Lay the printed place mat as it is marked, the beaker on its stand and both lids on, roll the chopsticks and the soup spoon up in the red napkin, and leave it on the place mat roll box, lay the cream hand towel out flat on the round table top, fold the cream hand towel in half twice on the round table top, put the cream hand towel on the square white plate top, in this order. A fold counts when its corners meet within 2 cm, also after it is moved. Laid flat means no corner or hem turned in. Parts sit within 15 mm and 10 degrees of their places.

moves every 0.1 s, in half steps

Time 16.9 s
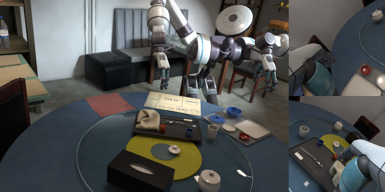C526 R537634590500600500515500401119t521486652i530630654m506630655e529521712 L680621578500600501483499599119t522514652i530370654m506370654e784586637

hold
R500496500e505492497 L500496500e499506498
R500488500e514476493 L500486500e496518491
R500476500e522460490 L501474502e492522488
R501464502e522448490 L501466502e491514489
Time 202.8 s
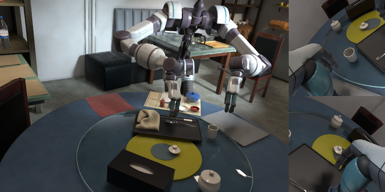C526 R552661546500600501502501400047t521524653i530592654m505592655e473597656 L633654565500600501519499598080t522492653i530392655m506391655e715620673

R503506402497500499500e559508455 L448500436
R503506402e563504454 L448502436
R503510405e568504454 L448502436
R503510402e574502452 L446504435
R503510402 L448506436
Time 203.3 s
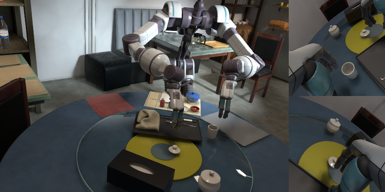C526 R553663522500600501502501400047t521524653i530592654m505592655e490598644 L620654548500600501519499598080t522492653i530392655m506391655e697616661

R503508402 L452506438
R504510407 L457510445
R503516417 L467518457
R504520433 L478530474
R502530458 L492538488
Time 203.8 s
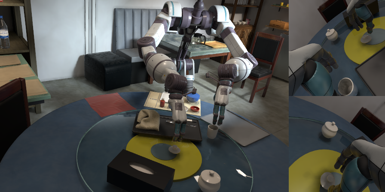C526 R554666499501600501502501400047t521524653i530592654m505592655e514597633 L610658535500600500519500598080t522492653i530392655m506391655e682614654

R501536480 L498540497
R500532493 L501532502
R499522498 L498522501500500500500
R500512500 L500510500
hold
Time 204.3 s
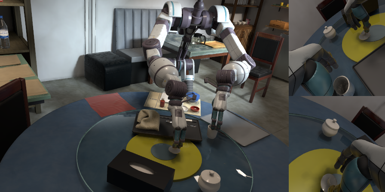C526 R554672497500600500502500400047t521524653i530592654m505592655e520600632 L610664535500600500519500598080t522492653i530392655m506391655e680616655

hold
hold
hold
hold
R500502500t500502500i500497500m500497499 L500504500
R500506500i500499500m500498499 L500508500t500496500i500503500m500502500
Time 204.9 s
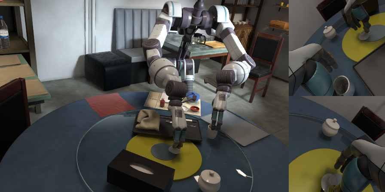C526 R554672497500600500501500400045t521525653i530591654m505591654e520600632 L610665535500600500519500598080t522492653i530392655m506391655e680617655

R500512500t500506499i500497500m500497499 L502516499t500499500i500501500m500501500e501500502
R499518498t500501500i500499500m500499500 L502522499t500497500i500502500m500501500e501502502
R499522498t500502500i500498500 L502526499t500501500i500500499m500501500
R500524500t500498501i500500501 L502530499i500500499
R499522498 L502528499i500499500
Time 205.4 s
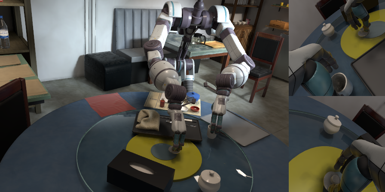C526 R554677497500600500501500400041t521527653i529589655m505589654e523602632 L610671535500600500519500598077t522490653i530394654m506393655e680618655

R499520498t500499500 L502524499
R502516499 L500520500
R500510500i500500499 L500512500
R500504500 L498506501
hold
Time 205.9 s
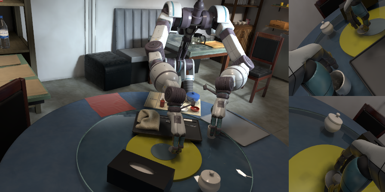C526 R553680496500600500501500400042t521527653i529589654m505589654e525603631 L610674535500600500519500598077t522491653i530393654m506393655e679619656

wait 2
Rt500501500i500499500m500499500 Lt500499500i500502500m500502500
Rt500504500i500496500m500495500 Lt500496500i500506500m500505500
Lm500505500
Rt500504500i500496500m500495500 Lt500496500i500505500m500505500
Rt500504500i500496500m500495500 Lt500496500i500505500m500505500
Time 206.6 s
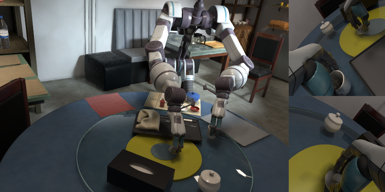C526 R553680496500600500501500400034t521530653i529586654m505585654e525603632 L610674535500600500519500598069t522487653i530398654m506398655e679619656

Ri500496500m500495500 Lt500496500i500505500m500505500
Rt500504500i500496500m500495500 Lt500496500i500505500m500505500
Rt500504500i500496500m500495500 Lt500496500i500505500m500506500
Rt500504500i500496500m500495500 Lt500496500i500505500m500506500
Rt500499500i500496500m500495500 Lt500496500i500505500m500505500
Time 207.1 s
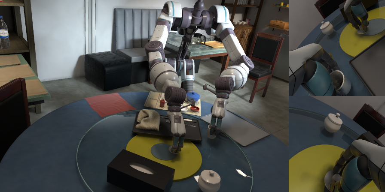C526 R553680496500600499501499400024t522534653i529580654m505578655e525603632 L610674535500600500519500598055t522482653i530406654m506406655e679619656

Ri500496500m500495500 Lt500496500i500505500m500506500
Ri500496501m500494500 Lt500496500i500505500m500506500
Ri500496500m500494500 Lt500499500i500501500m500501500
Ri500495500m501494500 Lt500493499i500502499m500501499
Ri500494500m501493500 Lt500487498i500505499m500502498
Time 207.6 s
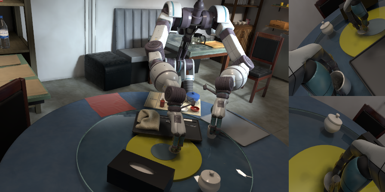C526 R554679496500600499502499400021t522531654i529573655m505573655e525603632 L610674535500600500519500598049t522480654i530410655m506411655e679619656

Ri500495500m500493499 Lt501484497i500508498m500504498
R501506502i500494500m500493499 L501500497t501486498
Rt500508499i500498499m500496498 Lt501486498i500510499m500507499
Rt500514497i500495497m501498498
Rt501519496i500492496m501497498
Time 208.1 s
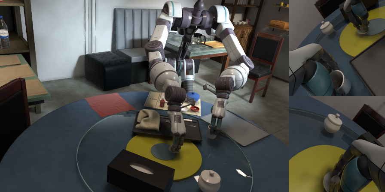C526 R553679496500600499501499400016t522531654i529568655m506568655e525603632 L610674535500600500519500598046t522478653i530410655m505411655e679619656

hold
hold
hold
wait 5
R500502500 L499496498
R500498500 L499490498
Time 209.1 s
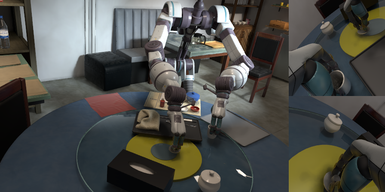C526 R553679496500600500501500400014t522533654i530568655m506567654e524603632 L610674535500600500519500598046t522478653i530410655m505412655e679619656

R502490499 L501480497
R502480499t500514497m500498499e492484498 L502472499
R500472500t500511497i500493497e486482497 L501464502
R498468501 L497464507
R498472504t501511497 L493472519
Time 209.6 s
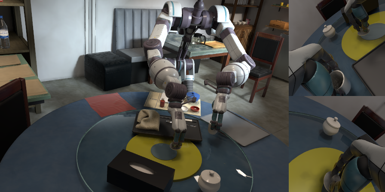C526 R554674496500600499502499400014t522533653i530569654m506567654e522600631 L610667535500600500519500598046t522478653i530411655m505411655e680617655

R495472503m500498500 L489480534
R490476511 L483488551e529512515
R483480518 L477496567e532520520
R473484527 L476496573e531524523
R469486532 L473498575e527526523
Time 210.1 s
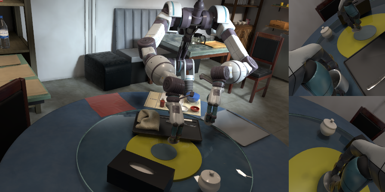C526 R550668501500600499501499400014t522533653i530569654m506568655e512599634 L605664550500600500519500598045t522477653i530412655m505411655e687621659

R467488534t502512498i499492498m500498499 L473498575e521522522
R467486534 L473500575e519522521
R469486532i499492497 L474500574e518522520
R469488532t501512497 L477502575e515522519
R469488532t501511497 L474500574e512520518
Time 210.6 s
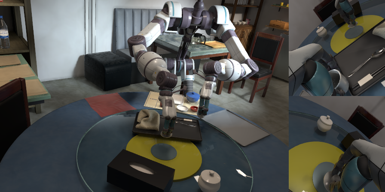C526 R541665509500600499501499400014t522534654i530569655m506568655e497598640 L598664569500600500519500598045t522477653i530412655m505411655e692627665

R469486532 L473498575500498500500e509518518
R469488532 L473500575
R472488530 L474498574
R478490521 L474500574
R485496514 L474500574
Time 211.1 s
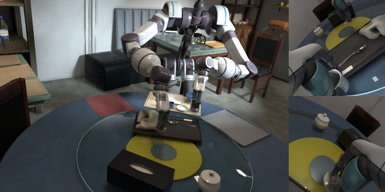C526 R534662516500600499501499400014t522534653i530569654m506567655e486597646 L591664588500600499518501598045t522477653i530412655m505411655e694633670

R494498506 L474500574e500516512
L474500574e499514510
L474498574e498514511
L474500574e493518514
L477506570e493520514
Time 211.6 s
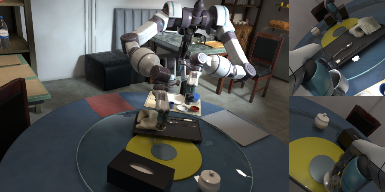C526 R534662516500600500502500400014t522534653i530569654m506567655e485597647 L585664607500600499518501598045t522477653i530412655m505411655e694637674

L479514564e493522514
L484522553e497522517
L491530544e499520520
L495532532e501518521
L497534521e502516518
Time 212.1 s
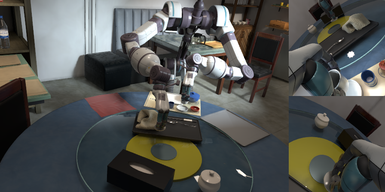C526 R534662516500600500502500400014t522534653i530569654m506567655e485597647 L582671619500600500518500598045t522477653i530412655m505411655e694643678

L498534511e502514513
Rt502511497m500499499 L499532503i498508498m502506498e502510511
L500524500
L500516500
hold
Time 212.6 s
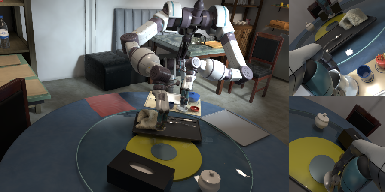C526 R534662516500600500502500400014t522534653i530569655m506568654e485597647 L582677619500600500518500598045t522478653i529412655m506411655e694645681

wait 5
L501498502
hold
hold
hold
L498504501
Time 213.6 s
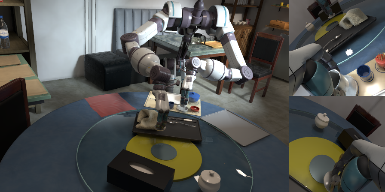C526 R534662516500600500502500400014t522534653i530569655m506568654e485597647 L582677620500600500518500598045t522478653i529412655m506411655e694645681

L498506501
L498512501
L497516499
L496520501
L497518499
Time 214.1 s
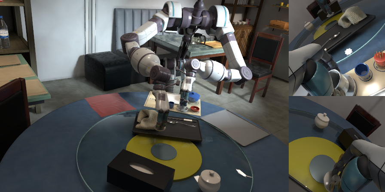C526 R534662516500600500502500400014t522534653i530569655m506568654e485597647 L581680620500600500518500598045t522478653i529412655m506411655e693647682

L498516501
L500512500
L500510500
L500508500
hold
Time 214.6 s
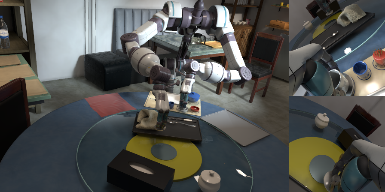C526 R534662516500600500502500400014t522534653i530569655m506568654e485597647 L581683620500600500518500598045t522478653i529413654m506412654e693648683

L500508500
hold
hold
L501506502
L501504502
hold
L500502500
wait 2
Lt501489499i500505499m500504499
Lt500496500i500502500m500502500
Lt500501500i500499500m500499500
hold
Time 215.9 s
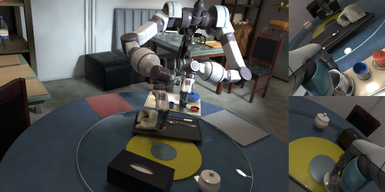C526 R534662516500600500502500400014t522534653i530569655m506568654e485597647 L581683620500600500518500598048t522479653i530411655m506410655e693648683

Rt501512498i499491497m500500501 Lt500501500i500499500m500499500
Li500499500m500499500
Lt500503500i500497500m500497500
Lt500506500i500491500m500491500
Lt500508500i500489500m500489500
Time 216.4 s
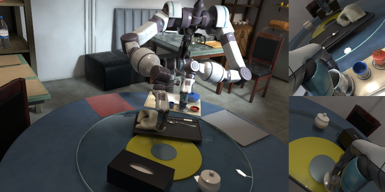C526 R534662516500600500502500400014t522534653i529570655m506568655e485597647 L581683620500600500518500598059t522484653i530405655m506404655e693648684

Lt500509500i500488500m500489500
Lt500507500i500491500m500492500
Lt500503500
hold
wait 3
L500494500
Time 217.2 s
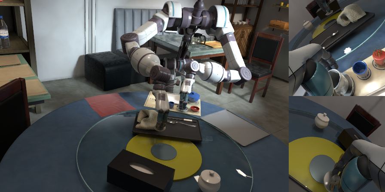C526 R534662516500600500502500400014t522534653i529570655m506568655e485597647 L581683620500600500518500598077t521491653i530394655m506394655e693648684

L500486500e502492492
L500474500e501488487
L500466500e500488486
L500460500e498488487
L502456499e497486485
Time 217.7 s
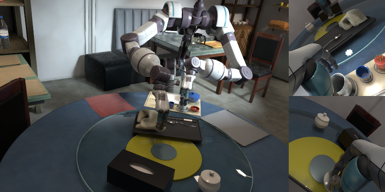C526 R534662516500600500502500400014t522534653i529570655m506568655e485597647 L581675620500600500518500598077t521491653i530394655m506394655e693645681

L503454501e499484484
L508458502e503486486
L525460498500498500500e517484494
L543464496500496500500e533482500
L564468496
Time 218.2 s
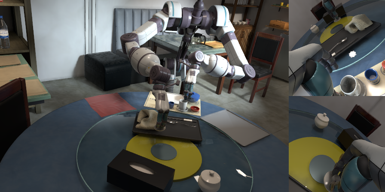C526 R534662516500600500502500400014t522534653i529570655m506568655e485597647 L587665620500600499516501599077t521491653i530394655m506394655e697641679

L579472496502496499500
L588472493502494499500
L587474494500494500500e569478525
R498500501 L585474495500494500500e570474526
L587472494e568472527
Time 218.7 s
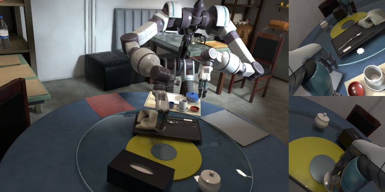C526 R534662517500600500502500400014t522534653i529570655m506568655e485597647 L607659618500600499512501599077t521491653i530394655m506394655e713636685

L587472494502496499500e567472530
L588474495502494499500e567472533
L588472495500494500500e563470535
L587472494500494500500e563468538
L587472494e560466537
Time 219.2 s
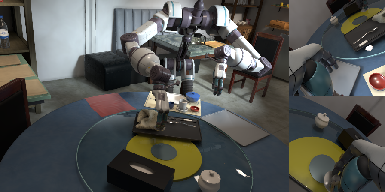C526 R534662517500600500502500400014t522534653i529570655m506568655e485597647 L629651617500600500508500600077t521491653i530394655m506394655e730629693

L585472495500496500500e558466538
L583476496502494499500e554468539
L575476494e546468534
L554480496500496500500e535474528
L537490498
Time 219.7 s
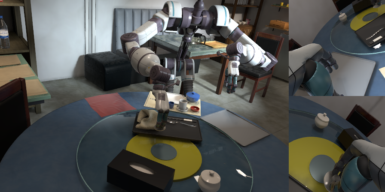C526 R534662517500600500502500400014t522534653i529570655m506568655e485597647 L648645616500600500504500600077t521491653i530394655m506394655e743621703

L516496499
L506498498
hold
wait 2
R505500508
R511500521
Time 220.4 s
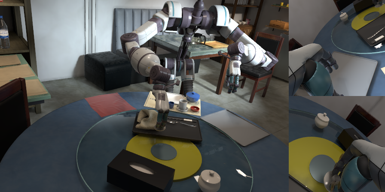C526 R534662517500600500501500400014t522534653i529570655m506568655e485597647 L650644616500600500504500600077t521491653i530394655m506394655e744620704

R520500542500498500500
R527498559
R533496572e459496529
R535496575502498499500t501512497i500489496e459494529
R536498577t502513496m500498499e464496528
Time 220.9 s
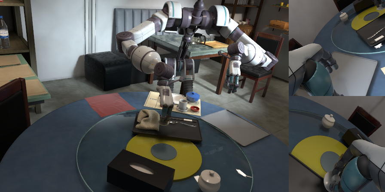C526 R540662530500600499502499400014t522534653i529570655m506568655e476597654 L650644616500600500504500600077t521491653i530394655m506394655e744620704

R537502579503496501500t502515496i500487495e468500528
R536498577e471498526
R538498576
R538498576502498499500
R538500576
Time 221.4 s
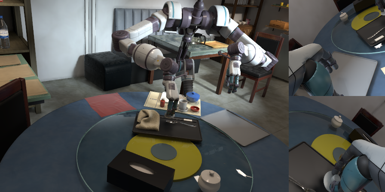C526 R551661551500600500505500400013t522534653i530569655m505568655e469597660 L650644616500600500504500600077t521491653i530394655m506394655e744620704

R535498575502498499500
R536498577502496499500
R536500577e484496515
R536500577
R538498576503498501500
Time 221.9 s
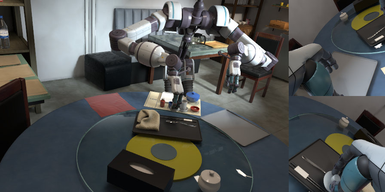C526 R560661571500600499507499400013t522534653i530569655m505568655e464597665 L650644616500600500504500600077t521491653i530394655m506394655e744620704

R538498576
R536500577501498502500
R535500575500498500500
R535498575502496499500t502514497e495502508
R538498576t502513497i499489496m500499500e499502503
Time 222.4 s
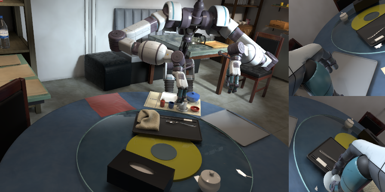C526 R568661588500600499508499400013t522534653i530569655m505568655e462599668 L650644616500600500504500600077t521491653i530394655m506394655e744620704

R538498576t501511498i499491497e503504501
R538500576500498500500
R535500572
R533504569503498501500
R526508557503498501500t502512497i500490496
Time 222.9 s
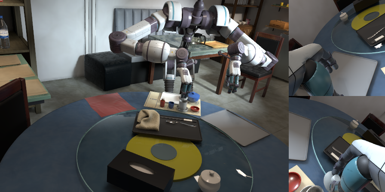C526 R578661609500600500510500401014t522534654i530569655m505568655e463602669 L650644616500600500504500600077t521491653i530394655m506394655e744620704

R518514546
R512518533
R509520525
R505514516e502504499
R504510509e501500497
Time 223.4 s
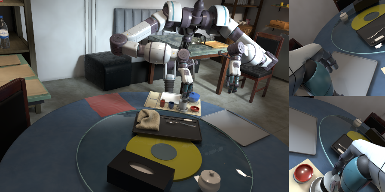C526 R581665617500600500511500401014t522534653i530569655m505568655e465606669 L650644616500600500504500600077t521491653i530394655m506394655e744620704

R502504503
R501502502
hold
hold
R500502500
R500504500
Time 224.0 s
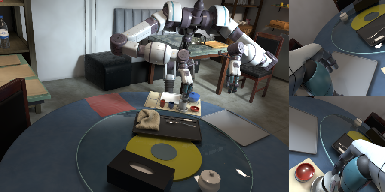C526 R581666618500600500511500401014t522534653i530569655m505568655e465606669 L650644616500600500504500600077t521491653i530394655m506394655e744620704

R501510502
R501512502
R501514502
R500512500
R500512500
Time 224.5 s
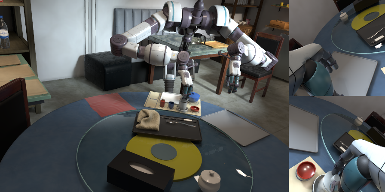C526 R581669618500600500511500401014t522534653i530569655m505568655e465607669 L650644616500600500504500600077t521491653i530394655m506394655e744620704

R500510500
R498508501
R498508501
R500506500
hold
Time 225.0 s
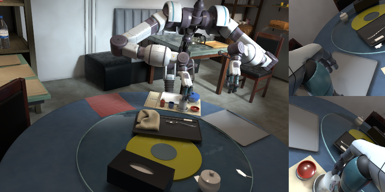C526 R581670618500600500511500401014t522534653i530569655m505568655e465608670 L650644616500600500504500600077t521491653i530394655m506394655e744620704

Rt502513497i499490496
Rt502515496i499489496m501498499 L500500500
Rt502516496i499488495
hold
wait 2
Rt501508498i500494498m500499500
